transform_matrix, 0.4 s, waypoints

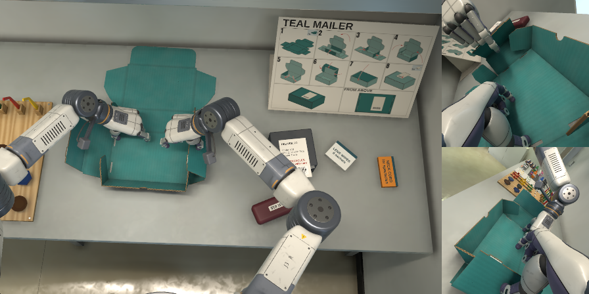R 566 -96 927, 0 -1 -100, 4 100 -1, 48, tips 14 3 123, 15 89 124, 6 43 74, -10 40 66, -22 39 60. L 619 60 836, 0 0 -100, 3 100 0, 47, tips 15 -4 123, 15 -89 124, 6 -44 74, -10 -40 66, -21 -39 60. Base. Camera 104 -216 2201, 34 1 -94, 4 -100 0
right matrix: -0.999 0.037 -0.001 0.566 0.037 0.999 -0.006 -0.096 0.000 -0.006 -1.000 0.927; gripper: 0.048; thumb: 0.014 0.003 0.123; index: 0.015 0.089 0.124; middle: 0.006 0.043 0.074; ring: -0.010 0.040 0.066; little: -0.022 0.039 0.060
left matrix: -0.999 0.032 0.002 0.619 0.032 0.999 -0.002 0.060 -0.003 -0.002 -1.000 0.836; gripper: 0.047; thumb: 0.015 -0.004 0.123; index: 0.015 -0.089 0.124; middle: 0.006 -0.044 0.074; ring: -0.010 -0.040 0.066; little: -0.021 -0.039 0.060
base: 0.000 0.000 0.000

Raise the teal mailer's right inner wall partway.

right matrix: -0.999 0.035 -0.004 0.568 0.034 0.999 0.037 -0.049 0.005 0.037 -0.999 0.930; gripper: 0.042; thumb: 0.014 0.009 0.123; index: 0.015 0.089 0.125; little: -0.021 0.039 0.060
left matrix: -0.999 0.033 -0.008 0.619 0.033 0.999 -0.001 0.061 0.008 -0.001 -1.000 0.815; gripper: 0.032; thumb: 0.013 -0.015 0.124; index: 0.014 -0.087 0.125; middle: 0.006 -0.043 0.074
